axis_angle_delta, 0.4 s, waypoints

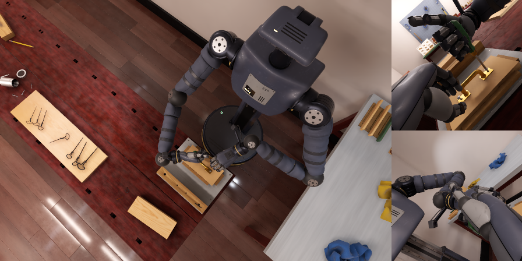R 395 -34 1067, -99 8 10, 8 100 2, 0, tips 67 94 80, 22 49 70, 5 49 70, -12 43 67, -29 47 62. L 412 48 967, 35 -13 -93, -87 32 -38, 21, tips 14 -29 124, 21 -65 125, 4 -65 125, -12 -65 122, -28 -67 109. Base. Camera 601 64 2089, -21 -17 -96, -65 76 1

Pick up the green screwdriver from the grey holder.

right position: 0.2 0.7 -0.5; rotation: -0.07 0.07 -1.00 5.7; thumb: -0.2 0.1 0.1; index: 0.0 0.0 -0.4; middle: 0.0 0.1 -0.3; ring: 0.0 0.1 -0.3; little: 0.0 0.0 -0.1
left position: 0.1 0.0 0.0; thumb: 0.0 0.0 0.0; index: 0.0 0.0 0.0; middle: 0.0 0.0 0.0; ring: 0.0 0.0 0.0; little: 0.0 0.1 0.0
base: 0.0 0.0 0.0
